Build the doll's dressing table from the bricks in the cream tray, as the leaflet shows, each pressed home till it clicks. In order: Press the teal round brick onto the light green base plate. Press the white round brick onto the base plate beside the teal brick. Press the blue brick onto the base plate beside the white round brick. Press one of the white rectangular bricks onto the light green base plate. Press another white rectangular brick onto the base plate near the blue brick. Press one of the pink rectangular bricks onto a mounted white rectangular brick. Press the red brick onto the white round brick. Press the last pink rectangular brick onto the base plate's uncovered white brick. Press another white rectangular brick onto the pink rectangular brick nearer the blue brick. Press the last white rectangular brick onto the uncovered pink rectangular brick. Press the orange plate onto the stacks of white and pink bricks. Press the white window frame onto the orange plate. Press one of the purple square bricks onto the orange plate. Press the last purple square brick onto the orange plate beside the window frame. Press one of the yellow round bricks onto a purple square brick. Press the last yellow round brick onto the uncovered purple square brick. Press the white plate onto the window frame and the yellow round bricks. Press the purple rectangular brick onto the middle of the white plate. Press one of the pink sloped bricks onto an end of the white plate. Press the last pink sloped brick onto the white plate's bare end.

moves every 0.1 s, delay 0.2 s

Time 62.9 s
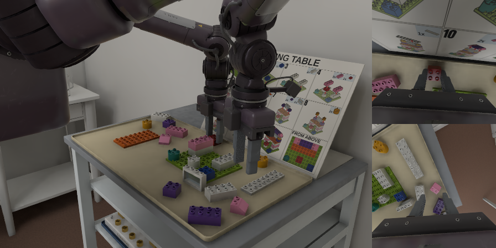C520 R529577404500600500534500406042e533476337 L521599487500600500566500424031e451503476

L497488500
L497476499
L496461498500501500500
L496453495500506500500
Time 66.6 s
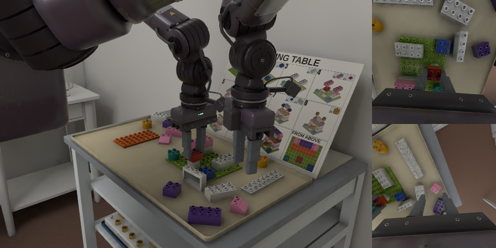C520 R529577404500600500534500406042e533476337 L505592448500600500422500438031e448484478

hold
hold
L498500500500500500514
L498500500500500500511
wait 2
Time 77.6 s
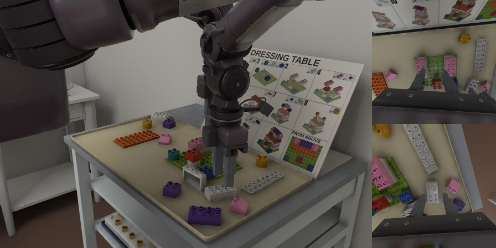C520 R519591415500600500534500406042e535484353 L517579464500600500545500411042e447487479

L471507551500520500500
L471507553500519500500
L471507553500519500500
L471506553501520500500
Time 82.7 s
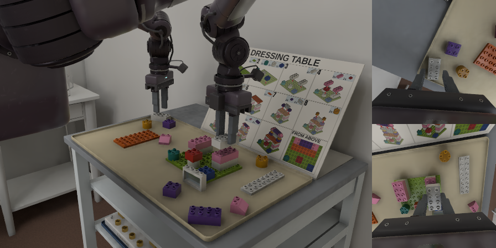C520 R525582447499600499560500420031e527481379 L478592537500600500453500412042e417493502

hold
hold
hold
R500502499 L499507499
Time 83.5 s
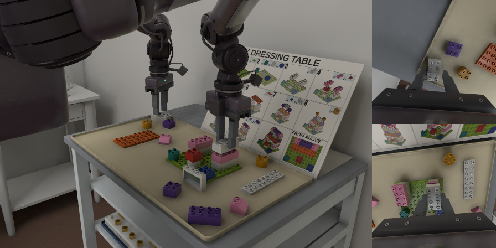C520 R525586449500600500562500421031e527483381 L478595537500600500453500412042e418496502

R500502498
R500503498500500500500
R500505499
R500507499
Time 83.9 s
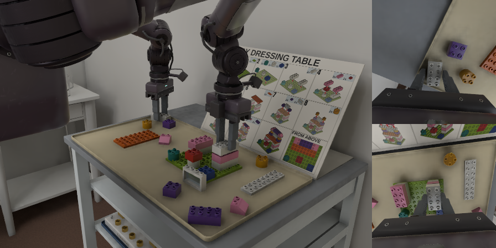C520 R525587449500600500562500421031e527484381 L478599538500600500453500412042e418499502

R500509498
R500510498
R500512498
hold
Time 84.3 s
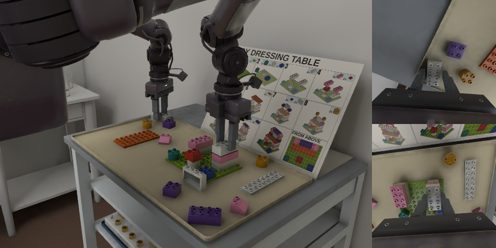C520 R525587449500600500562500421031e526484382 L478599537500600500453500412042e419499501

hold
R500505498
R500501498
hold
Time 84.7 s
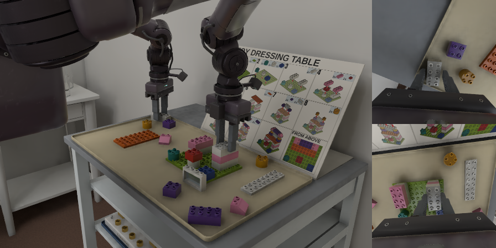C520 R525588449500600500562500421031e526485382 L478599537500600500453500412042e419499501

R499500498
hold
hold
hold
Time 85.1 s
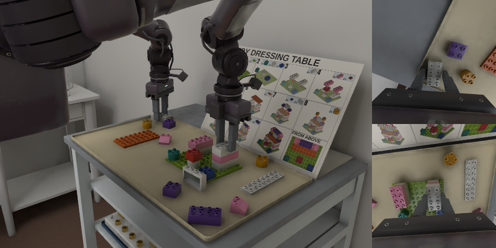C520 R525587449500600500562500421031e527484381 L478599538500600500453500412042e419499501

hold
R500500499500500500540 L499499498501500500460
R500500499500500500540 L499499498501500500460
R500500498500500500540 L499499498500500500460
R500500498500500500540
R500500498500500500540 L499499499500500500468
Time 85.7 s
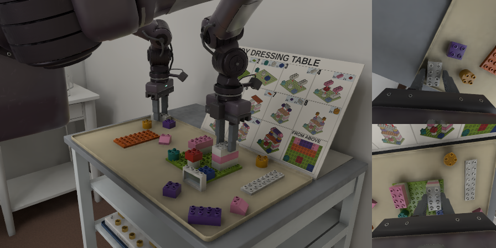C520 R525587449500600500562500421031e527484381 L478599537500600501453501412042e418499502

R499500499500500500537
hold
hold
hold
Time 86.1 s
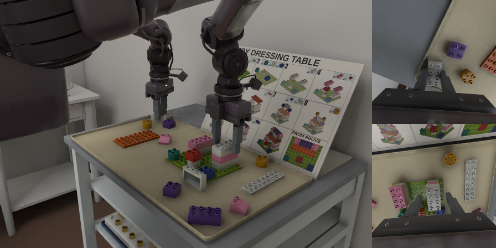C520 R525588449500600500562500421066e527485381 L478599538500600500453500412031e418499502

hold
R500494498 L500493498
R500484497e498490499 L500484498
R497478486 L501471495500498500500
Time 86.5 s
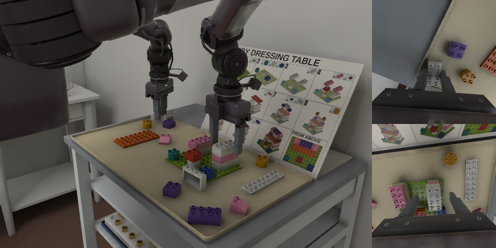C520 R525588449500600500562500421074e527485381 L478599538500600500453500412031e418499502

R491479468500498500500 L503460489500496500500
R488483454500497501500 L508464476500491501500
R487488448500497501500 L516481460500483501500
R487493448500497500500 L521494451500478500500
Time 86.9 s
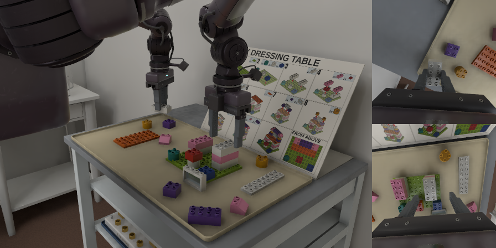C520 R523580443501600500563499422074e528479374 L479588536501600500456501410031e415493502

R487495451500497500500e505494461 L522498449500476500500e514498493
R489498460 L522498450499476500500e520496491
R492502472499499500500 L522498449499477500500e522495489
R495504484499499500500 L521498449500477500500e525496487
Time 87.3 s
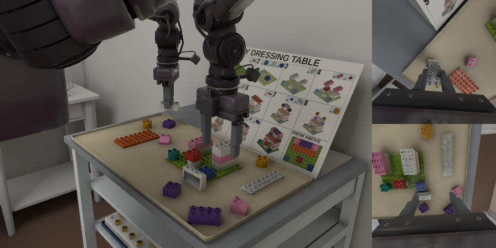C520 R518576420500600501566500425074e533475354 L487583517500600501485501401031e418491501

R497502494 L522498450500476500500e524495486
L522498450499476499500e526497484
L521498450499476500500e526501483
L521497451500477500500e527499480
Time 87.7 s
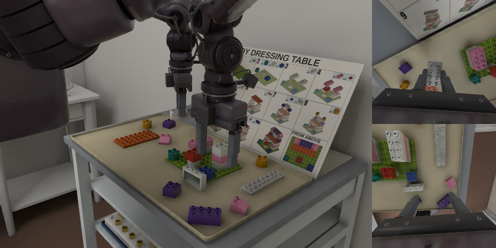C520 R516577413500600500567500426074e533475348 L498582495500600501521501402031e427488496

L519498454500478500500e528501478
L515502463500483500500e522505482
L509507477500489499500
L504509489500494499500
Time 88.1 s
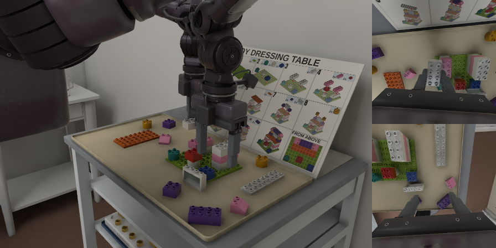C520 R516577413500600500567500426074e533475348 L507581473500600500553500415031e439488488

L500506497
L499503499
hold
R499499499
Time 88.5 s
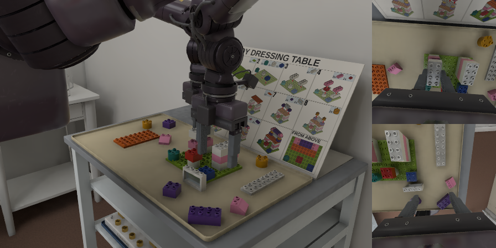C520 R516577413500600500567500426074e533475349 L510584467500600500562500421031e443491485

hold
hold
L498499501
hold
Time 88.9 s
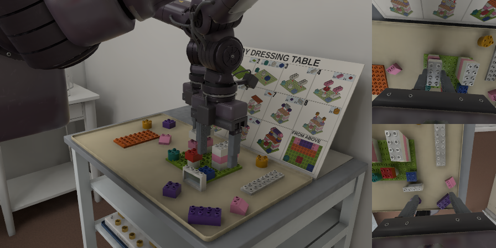C520 R516577412500600500567500426074e533475348 L511585467500600500562500421031e443491485

hold
R498500500
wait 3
L498502500
R499499500 L498504500
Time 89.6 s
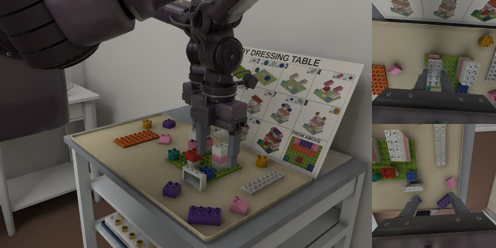C520 R516577412500600500567500426074e533475348 L510585467500600500562500421031e442491485

L498504501
L499503501
L499502500
L498502499
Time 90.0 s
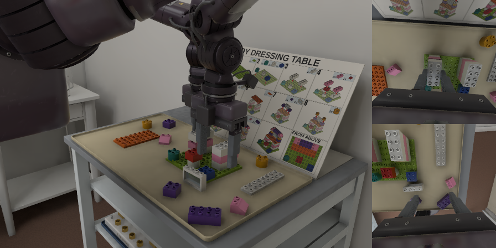C520 R516577413500600500567500426074e533475348 L510586467500600500562500421031e443492485

L498504499
L498506499
L498508499
L498510499
L498512499
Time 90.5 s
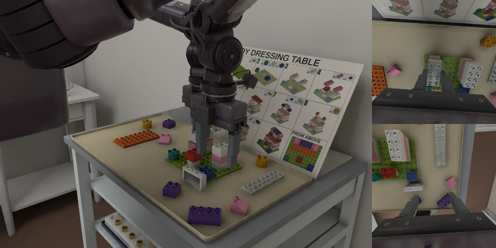C520 R516577412500600500567500426074e533475349 L510587467500600501562501421031e443492485

L498514499
hold
L498513500
L498508499
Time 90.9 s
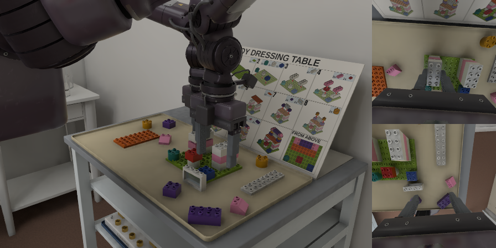C520 R515577412500600500567500426074e533475349 L510587467501600501562500421031e443492485

L498504499
hold
L498503499
hold
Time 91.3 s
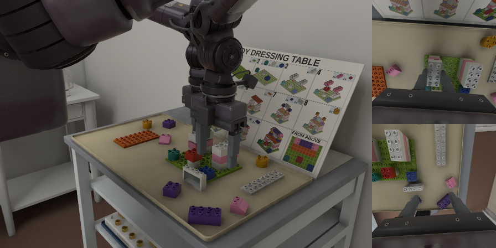C520 R516578413500600500567500426074e533475349 L510587467501600501562500421031e443492485

hold
L498501499
L498500499
hold
L498500500
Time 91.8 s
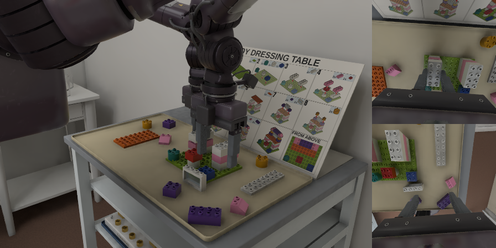C520 R516577413500600500567500426074e533475349 L510587467501600501562500421031e443492485

L498500500499499500500
hold
L498501500500500500500
L498503500
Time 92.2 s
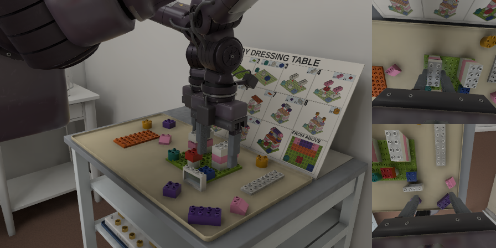C520 R516577412500600500567500426074e533475348 L510587467500600500562500422031e442492485

L498504500
L498506500
L498508500
L498510500
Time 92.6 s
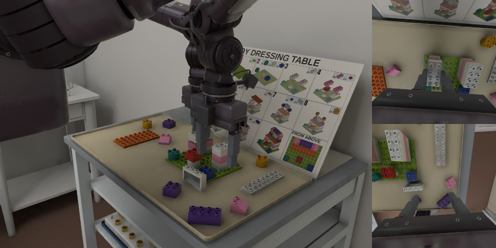C520 R516577412500600500567500426074e533475348 L510587467501600501562500422031e442493485

L498512500
L498514500
hold
L498513500
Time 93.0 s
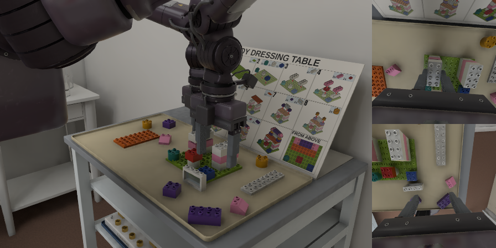C520 R515577412500600500567500426074e533475349 L510587467501600501562500422031e443493485

L498508500
L498504500
L498503500
hold
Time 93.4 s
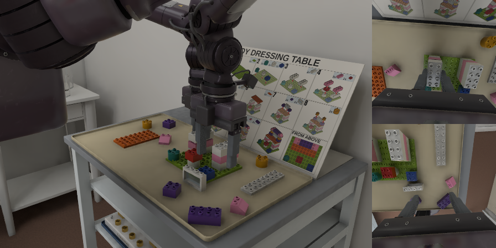C520 R516577412500600500567500426074e533475349 L510587467501600500562500422031e443493485

hold
L498500500
L498497500e502495497
L498496500e502495497
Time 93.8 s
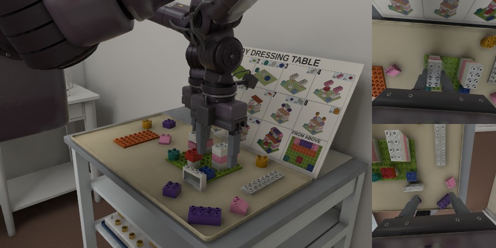C520 R516577412500600500567500426074e533475349 L510587467501600500562500422031e443493485

hold
hold
L498500500
L499502500
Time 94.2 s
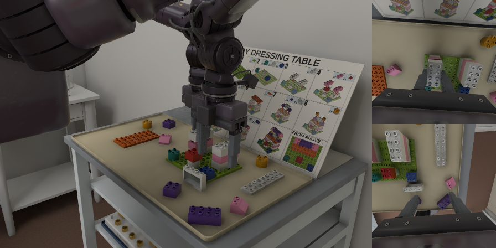C520 R516577413500600500567500426074e533475348 L510586467500600500562500422031e442491485

L499502500
L499502500
L498502500
L498503499
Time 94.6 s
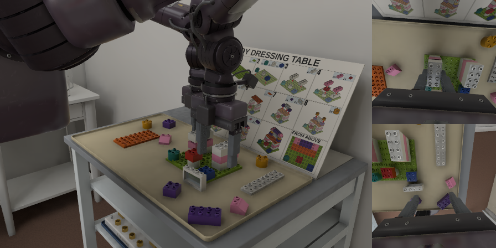C520 R516577413500600500567500426074e533475348 L510587467500600500562500422031e443492485

L498505499
L498507499
L498509499
L498511499
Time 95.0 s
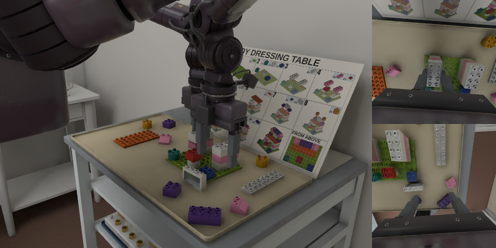C520 R516577412500600500567500426074e533475348 L510587467501600500562500422031e443492485

L498512499
hold
hold
L498505499
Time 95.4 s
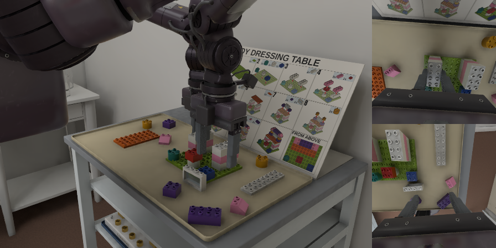C520 R516577412500600500567500426074e533475349 L510588467501600501562500422031e443493485

L498501499
hold
L498500499
hold
hold
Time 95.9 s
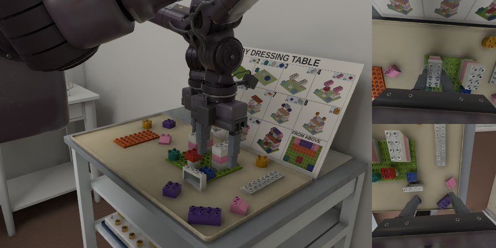C520 R516578413500600500567500426074e533475348 L510588467501600500562500422031e443493485

L498500499500500501540
L498500499500500501540
L498500499499500500540
L498500499499500500540
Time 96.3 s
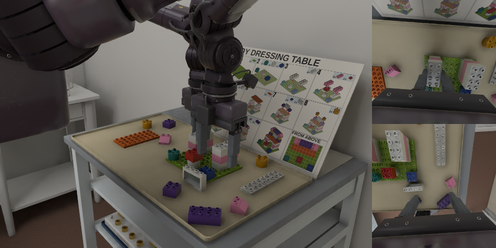C520 R516577413500600500567500426074e533475348 L510588467500600501562500422031e443493485

L498500500500500501538
hold
L499500500500500500500
hold
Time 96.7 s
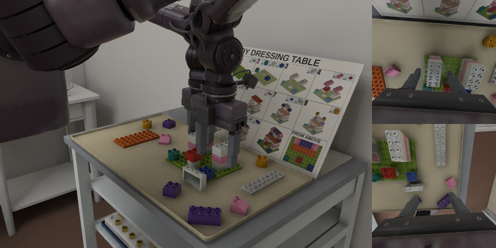C520 R516577413500600500567500426074e533475348 L510589467500600500562500422070e443493485

L499497500
L499489500
L496480501
L486476507
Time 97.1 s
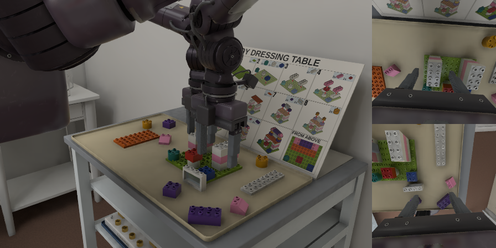C520 R516577413500600500567500426074e533475348 L510588467500600500562500422074e443493485

R498499500 L473478514
L462490521e467491524
L454504525500499500500e461496526
L452510526
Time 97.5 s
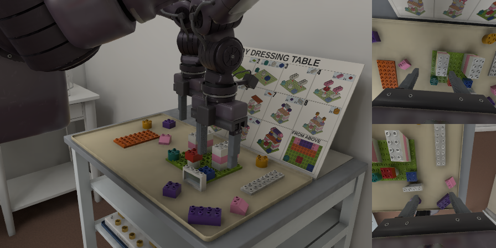C520 R516577412500600500567500426074e533475348 L503579471500600500562500422074e436488490

L452510526
L452509526
L453509525500499500500
L456512523e460505510
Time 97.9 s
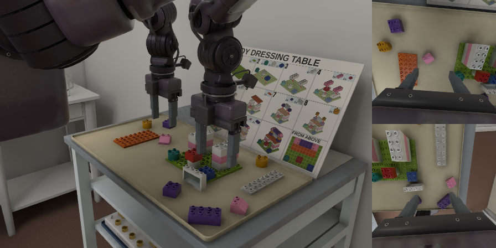C520 R516577413500600500567500426074e533475349 L482583483500600500563500422074e417488501

L462515519e468505506
L476516512
L490516505
L497511501
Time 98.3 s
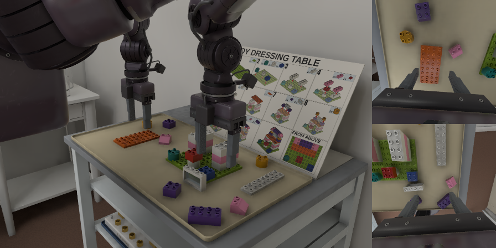C520 R515577413500600500567500426074e533475348 L464589492501600500564500423074e398490506

hold
hold
hold
hold
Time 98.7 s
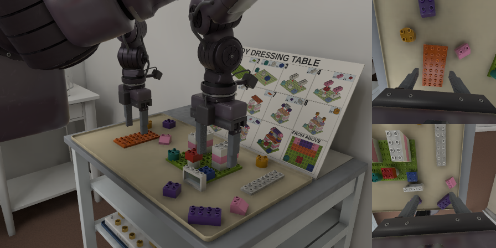C520 R516577413500600500567500426074e533475349 L463593493500600500563500423074e397492506

hold
L500499500
L500499501
L500499500
hold
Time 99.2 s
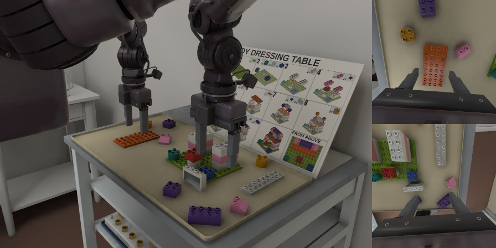C520 R516577413500600500567500426074e533475349 L463592493500600500564500423074e397492506

hold
hold
L499509499
L499518499
L499520500
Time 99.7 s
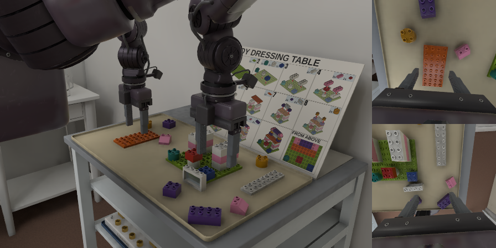C520 R516577413500600500567500426074e533475349 L463593493500600500564500423074e397492506

L500516500
L500508499
hold
hold
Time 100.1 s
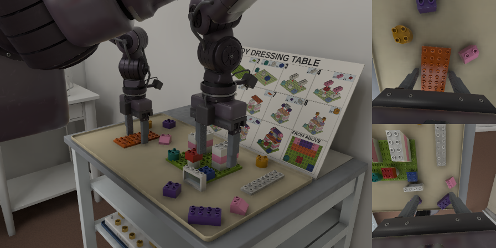C520 R516577413500600500567500426074e533475349 L463601494500600500564500423074e399496506

L499499499500500500460
L499500499500500500460
L500500499500500500460
L500499500500499500460
L499499499500500500490
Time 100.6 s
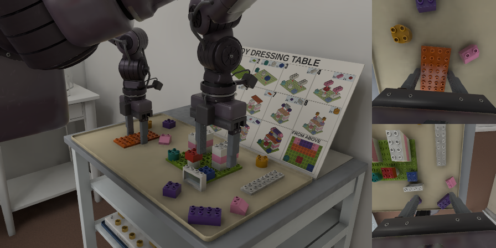C520 R516577413500600500567500426074e533475349 L463601493500600500563500423063e399496506

L499499499500500500490
L499498499500500500490
L500489499
L501477499500501500500e500488499
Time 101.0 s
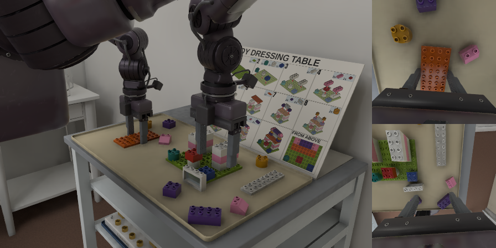C520 R516577413500600500567500426074e533475349 L463601493500600500564500423063e399496506

L504464496500504500500e501481498
L511456491500510500500
L525464482500521501500
L537478475500531501500
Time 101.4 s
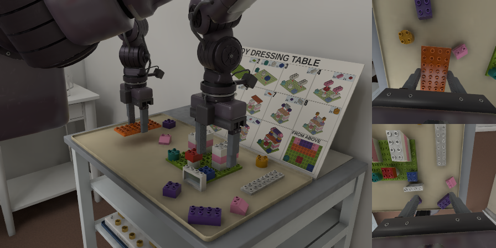C520 R515577413500600500567500426074e533475349 L465589492501600500560500420063e398491506

L544489471500537500500e549488485
L546494469500538500500e550490481
L545496468500538500500e550494477
L545496468500539499500e548495473
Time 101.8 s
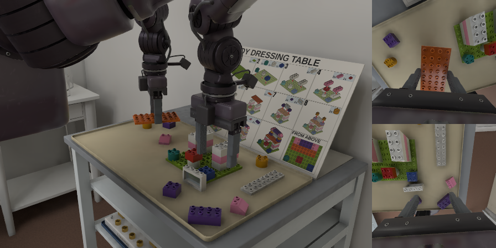C520 R516577413500600500567500426074e533475349 L481581482500600500516500401063e412485502

L545496469500539499500e546494469
L545496470500538499500e544496465
L543498471500536499500e540498463
L538500474500533500500
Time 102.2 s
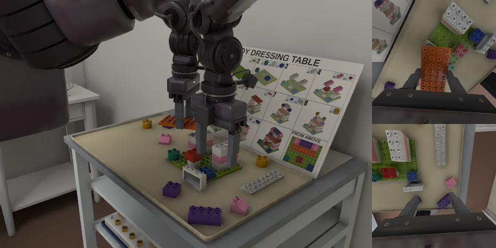C520 R516577413500600500567500426074e533475349 L502579468500600500458500409063e433482490

L527503481500525499500
L515507489500515499500
L506506496500506499500
L500504500
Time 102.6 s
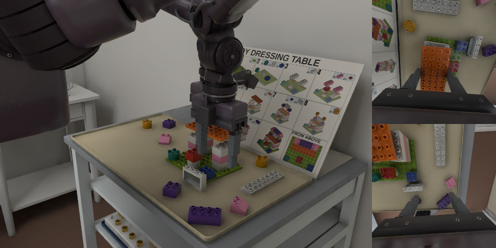C520 R516577412500600500567500426074e533475349 L517580458500600500424500435063e448481476

hold
L498500500500500500500
hold
hold
